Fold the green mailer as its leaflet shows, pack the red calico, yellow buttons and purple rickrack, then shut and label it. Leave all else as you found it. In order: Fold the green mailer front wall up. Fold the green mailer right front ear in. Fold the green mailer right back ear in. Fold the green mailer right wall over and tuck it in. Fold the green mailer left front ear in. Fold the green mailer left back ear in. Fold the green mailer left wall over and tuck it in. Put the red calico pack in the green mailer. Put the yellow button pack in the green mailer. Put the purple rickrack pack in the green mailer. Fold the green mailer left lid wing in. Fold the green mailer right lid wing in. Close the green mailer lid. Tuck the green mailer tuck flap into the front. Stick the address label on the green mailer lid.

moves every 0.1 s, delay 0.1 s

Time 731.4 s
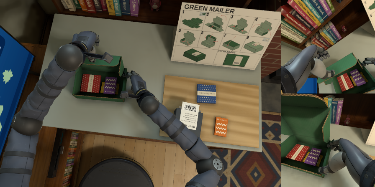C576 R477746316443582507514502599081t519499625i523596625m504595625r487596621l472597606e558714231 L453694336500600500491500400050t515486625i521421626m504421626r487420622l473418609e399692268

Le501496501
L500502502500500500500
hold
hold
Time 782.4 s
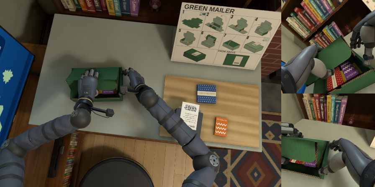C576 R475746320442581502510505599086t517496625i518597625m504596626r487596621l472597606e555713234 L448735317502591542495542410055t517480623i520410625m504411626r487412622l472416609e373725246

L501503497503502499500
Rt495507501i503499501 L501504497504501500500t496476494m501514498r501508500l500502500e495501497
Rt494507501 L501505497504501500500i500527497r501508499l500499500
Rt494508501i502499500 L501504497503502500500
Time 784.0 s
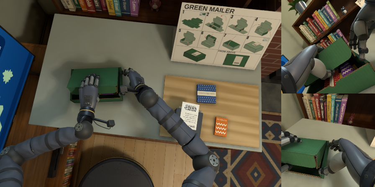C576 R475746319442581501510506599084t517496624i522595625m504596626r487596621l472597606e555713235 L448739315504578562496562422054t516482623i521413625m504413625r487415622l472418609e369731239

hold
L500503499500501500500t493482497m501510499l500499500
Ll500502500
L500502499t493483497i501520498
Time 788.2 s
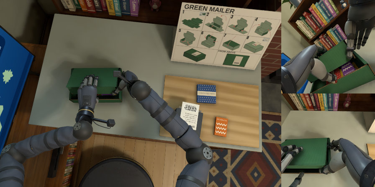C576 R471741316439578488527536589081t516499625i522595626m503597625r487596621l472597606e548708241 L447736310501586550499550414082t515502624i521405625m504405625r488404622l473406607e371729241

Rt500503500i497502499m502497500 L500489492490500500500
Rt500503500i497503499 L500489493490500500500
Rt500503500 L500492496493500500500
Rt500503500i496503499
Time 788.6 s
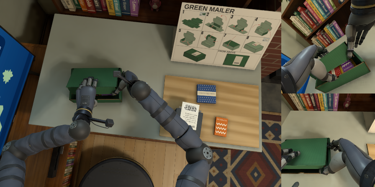C576 R471741316439578488527535589082t516498624i522595626m503597625r487596621l472597606e548708241 L447732306501592538498538408082t515502624i521405625m504405625r488404622l473406607e374727244

hold
Ri496504499m502497500 L500500501
hold
R500505500499500500500 L499502502499499500500
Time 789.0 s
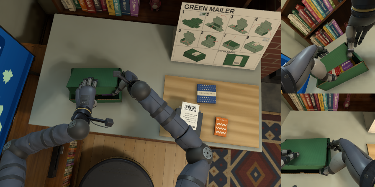C576 R471741316439578488527535589083t515497624i522595626m503597625r487596621l472597606e548708242 L447731305501593536498536407082t515502624i521405625m504405625r488404622l473406607e374727245

R500506499501500500500t500504501 L498505503498497500500
R501508499504500500500i495504499m503496500 L498507502497498500500
R501508499507500500500 L499506499496499500500
R500509498508500500500 L500505497495500500500
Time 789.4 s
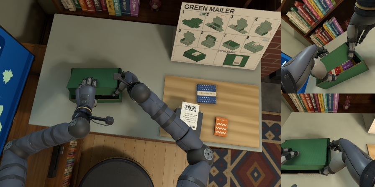C576 R471741316439579492527530591083t515497624i521595626m503596625r487596621l472597606e549709240 L447733305500594533501533406082t515502624i521405625m504405625r488404622l473406607e375727245

R500509498508500500500 L500505496495500500500
R501509499508500500500t501504501i496504498 L500505497496500500500
R500509499507500500500 L500506497496500500500
R500508499506500500500m501499500 L500505498496500500500i499502501
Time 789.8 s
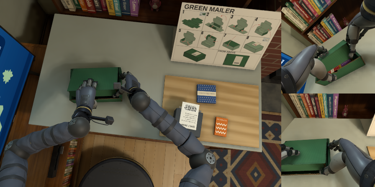C576 R471744316439579503528517595084t514498624i518599624m506594625r487596621l472597606e552713236 L447735304500596527501527404082t515502624i521404625m504404625r488404622l473406607e376728245

R500505499506500500500i499500500m499501500 L500504498496500500500
R500504499505500500500i499499501m499502501 L500503498497500500500m500502500
R499503500503499500500i500498501m499502500 L500503498497500500500
R500502500502500500500t502503500i501497501
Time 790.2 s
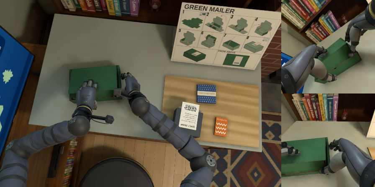C576 R471745316439579510527509596084t514499625i517600624m505595625r487596621l472597606e553716234 L447736303500597522501522403082t515502624i521404626m504405625r488404622l473406607e376728245

Rt502502500i502496501 L500502499i500503500
Ri502496501
Ri502495501
Ri503496501
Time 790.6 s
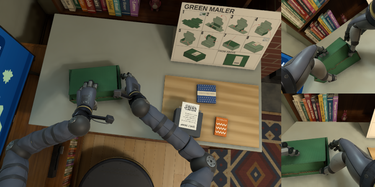C576 R471746316439578511528508596083t515499624i519598625m504596625r487596621l472597606e553717233 L447737302500598521501521402082t515502624i520405625m504405625r488404622l473405607e376728245

Ri503495501 Li501502500
Rt501502500
hold
Rt501501500
R502497497e505495500
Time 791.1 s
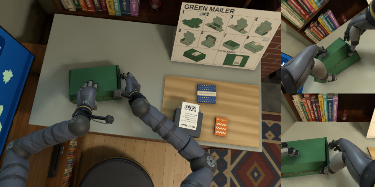C576 R471746316439578511528508596082t515499624i522596625m504596625r487596621l472597606e553717233 L447737302500598521501521402081t515502624i521406625m504405625r488404622l473405607e376728245

R507494492i499497500
R516490494500499500500t500499500i499499500 L500501500499499500500
R524488499500498500500t499499500i499502500 L501502499498497500500m501500500
R522486506500493499500 L501503499498496500500
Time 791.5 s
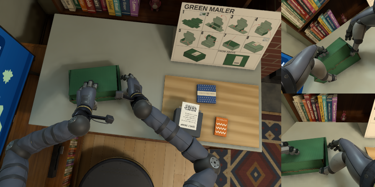C576 R474743314439578511527508596080t516499624i522593626m504596625r487596621l472597606e557715232 L446737302500598521501521402081t515502624i521406625m504406625r488404622l473405607e377728245

R513488511500488498500t499499500i500502500 L501504500498496500500
R506489514501485497500 L501504500497496500500
R504490514502484497500 L501504500497496500500i499500501m500500501
R503490512502485498500 L501504499497497500500m499500501
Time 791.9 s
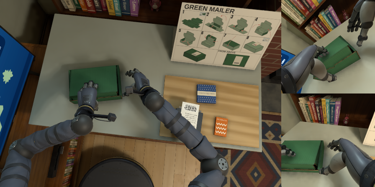C576 R480739317440580504516507599083t515498624i521595626m504596625r487596621l472597606e561708233 L447738302499598518506518402081t515502624i522406625m505405625r488404622l473405607e379729245

R503492511501488498500 L501505497496498500500
R502494507501492498500 L500506497496499499500m499501500
L500507496496499499500
L500507496496500500500i500500499
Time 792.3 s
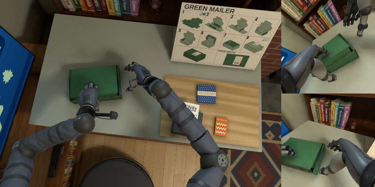C576 R482735321443582493496505600083t515497624i521595626m504596625r487596621l472597606e559704236 L447740301498599513510513401082t515502624i521405626m504404626r488404622l473405607e381730245

L500507497496500500500
L500507498496500500500m500502499
L500507498497500499500e498499500
L500507498497500499500
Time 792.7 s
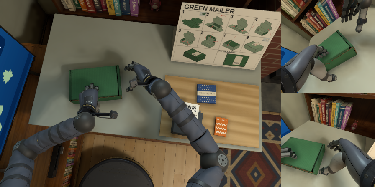C576 R482735321443582493494505600083t515497624i521595626m504596625r487596621l472597606e559704236 L447743299499600508511508401082t515502624i521406625m504404626r488404622l473405607e382730244

L500507498497500500500m500502500
L500505499498500500500
hold
Lm500502501
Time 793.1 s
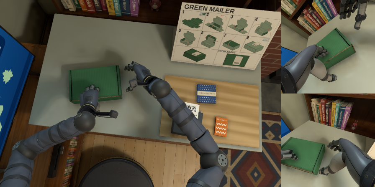C576 R482735321443582493495505600083t515497624i521595626m504596625r487596621l472597606e559704236 L447746299500600504511504401081t515502624i521406625m504405624r488404622l473405607e381730244

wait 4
R499500499 Lm501502501
R499499498
R500500499
hold
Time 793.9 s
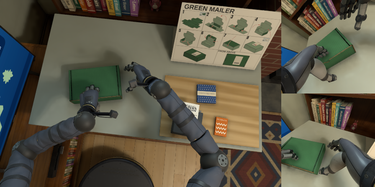C576 R482734321443582493495505600083t515497624i521595626m504596625r487596621l472597606e560704236 L447745299500600504511504401081t515502624i521406625m504405625r488404622l473405607e381730244

hold
R503498499502503497500 L499488500
R507495498504507493500 L496474502498502499500
R511493498506510490500 L484472509496507497500m500499500
R513493498507511489500 L471480515494512495500
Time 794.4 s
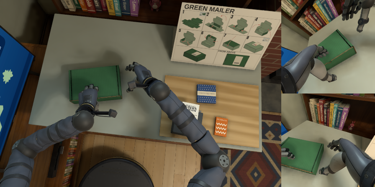C576 R483734321447585498500502600083t515497624i521595626m504596625r487596621l472597606e561703236 L447740299500600503510503401080t515502624i521405625m505407626r488404622l473405607e382729246

R513493498507512488500e505493499 L464486518493515493500
R512493498507512488500e503493501 L463489519493515492500
R512493498507512488500 L464491519493515493500
R513493498507512488500 L466491518493515493500
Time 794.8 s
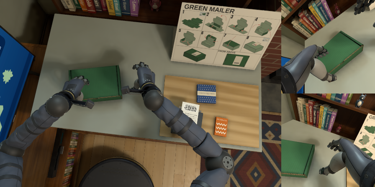C576 R489731321463592515516490598083t515497624i521595626m504596625r487596621l472597606e563701235 L434734306508599492490493401081t515502624i521405625m504406626r488404622l473405607e369724245

R513493498507512487500 L469491516494513493500
R512493498507512487500 L475493513495510495500
R512494498507512488500 L485496508498506497500
R512494498508512488500
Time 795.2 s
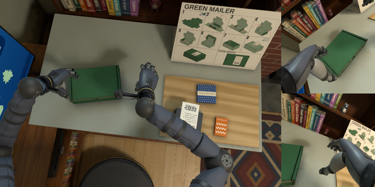C576 R496728320484594530530476592083t515497624i521595626m504596625r487596621l472597606e562700236 L421730312515597481470486406081t515502624i521405625m504406626r488404622l473405607e361719244

R513495498508512488500 L500501500500500500500
R512494499507512488500
R512494499507513488500
R512494499507513488500
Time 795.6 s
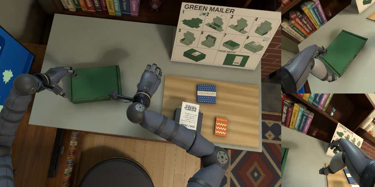C576 R502725320507591541540460582083t515497624i521595626m504596625r487596621l472597606e559700239 L420730313515597480468486406081t515502624i521405625m504406626r488404622l473405607e361718244

R512496497506513488500e489498508
R513497495505514489500e489497508
R513499493504516491500e487500508
R513501491503516493500e487503506
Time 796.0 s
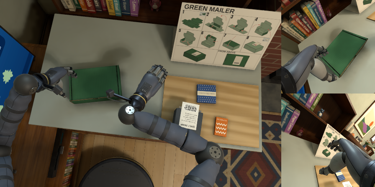C576 R508723319530584546547445569083t515497624i521595626m504596625r487596621l472597606e554700242 L420730313515597480468486406081t515502624i521405625m504406626r488404622l473405607e361718244

R509501492502512496500e490503504
R506501494501509498500e494502503
R498500497501505499500e489514500
R488496501503501499500e476547489
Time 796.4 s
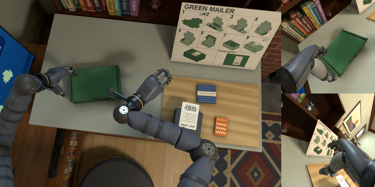C576 R513723316544579542555439557083t515497624i521595626m504596625r487596621l472597606e550701244 L420730313515597480468486406081t515502624i521405625m504406626r488404622l473405607e361718244

R498498498502504499500e463575472
R519506490500513497500e462570467
R526508485500518495500e472541478
R520505486502519494500e478520490
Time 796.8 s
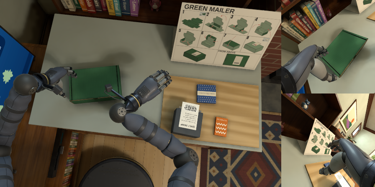C576 R512722315547579540558438553083t515497624i521595626m504596625r487596621l472597606e537724235 L419730313515597480468486406081t515502624i521405625m504406626r488404622l473405607e361718244

R514502488503518494500e476515493
R513503488502518495500e472517491
R513503488502518496500e470516490
R514503488502518495500e471512491
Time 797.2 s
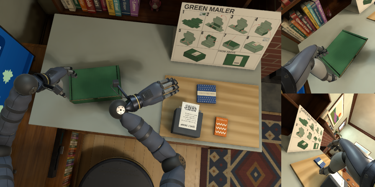C576 R522724308563573525566432532083t515497624i521595626m504596625r487596621l472597606e527733231 L420730313515597480468486406081t515502624i521405625m504406626r488404622l473405607e361718244

R514503488502518495500e473509493
R514503488502518495500e474507494
R514503488502517495500e475504496
R513503489502516496500e478502497
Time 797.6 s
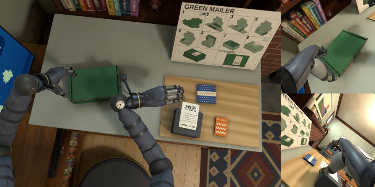C576 R528726302572569509567427512083t515497624i521595626m504596625r487596621l472597606e515737228 L420730313515597480468486406081t515502624i521405625m504406626r488404622l473405607e361718244

R511503490502514496500e481500499
R508502493501510497500e487499500
Re494499500
hold
